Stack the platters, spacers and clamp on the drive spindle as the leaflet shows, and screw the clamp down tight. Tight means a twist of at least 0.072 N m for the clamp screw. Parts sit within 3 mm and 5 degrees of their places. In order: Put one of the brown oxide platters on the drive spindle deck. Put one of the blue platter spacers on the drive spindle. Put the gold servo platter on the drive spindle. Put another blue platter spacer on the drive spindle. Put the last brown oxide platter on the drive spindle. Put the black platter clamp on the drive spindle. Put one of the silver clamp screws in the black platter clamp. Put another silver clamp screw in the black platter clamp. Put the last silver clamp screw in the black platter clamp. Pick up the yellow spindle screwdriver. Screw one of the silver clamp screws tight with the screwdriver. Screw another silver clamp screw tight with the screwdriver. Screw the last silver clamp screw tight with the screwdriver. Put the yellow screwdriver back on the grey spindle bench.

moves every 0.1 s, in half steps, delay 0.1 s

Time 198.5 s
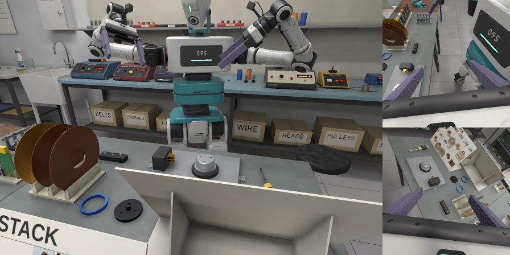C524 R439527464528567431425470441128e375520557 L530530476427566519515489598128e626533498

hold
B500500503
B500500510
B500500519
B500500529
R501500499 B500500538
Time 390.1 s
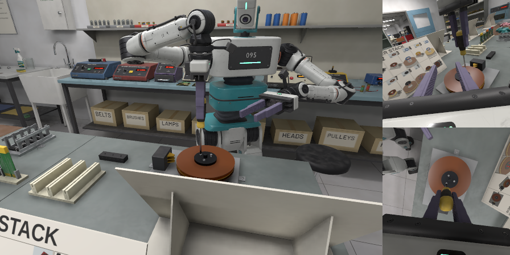C524 R507563410501600501495501400029e448516452 L546565413418516445446510584052e667565484

R501504499501406501500
R500504497500406500500
R501502499500406500500
R500502500500406500500e501500499
R501504499499408501500
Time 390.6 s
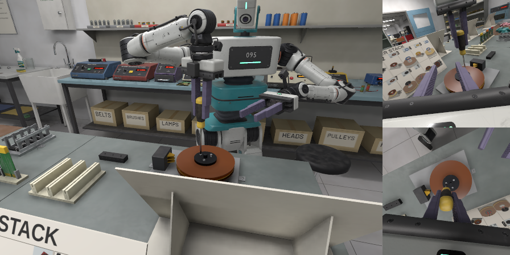C524 R508563410500600501575501434029e449517450 L546565413418516445446510584052e667565484

R501506499499420501500
R500508500500484500500
R499506499500552500500
R499504499499582501500
R497504500499590501500e494496506
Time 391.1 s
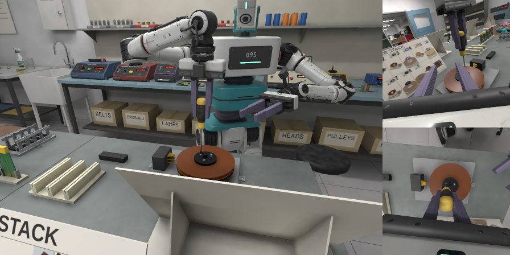C524 R508564410499600501592501461029e449518450 L546565413418516445446510584052e667565484

R497504500499590501500
R497504500500590500500
R497504500500590500500e497492506
R499504501499588501500
R499504501499586501500
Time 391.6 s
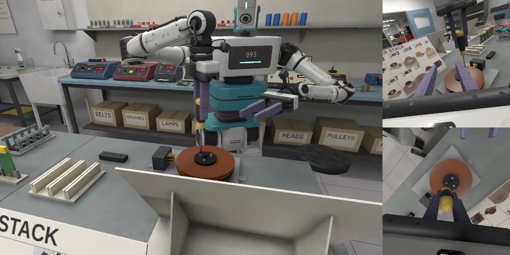C524 R508564410500600502532501405029e449516451 L546565413418516445446510584052e667565484

R499504501500582500500
R499504501500566500500
R499504501500544500500
R500504500500524500500
hold
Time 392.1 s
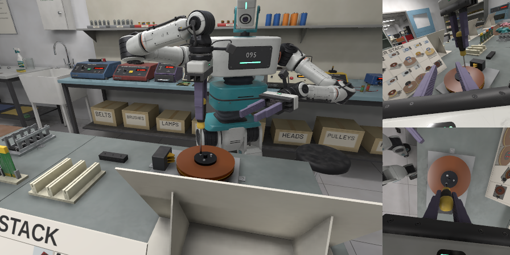C524 R508564410501600500469501405029e448516452 L546565413418516445446510584052e667565484

hold
hold
R499496499500462500500
R499488499500422500500
R499490499500408500500e504498496
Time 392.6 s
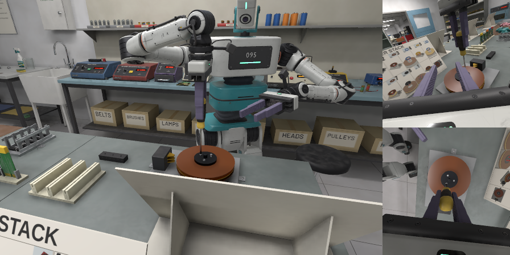C524 R507564410501600501486501401029e448516452 L546565413418516445446510584052e667565484

R501498499500406500500e501498499
R501504499500406500500
R501504499499406501500
R501502499500406503500
R501502499501406501500e503500497
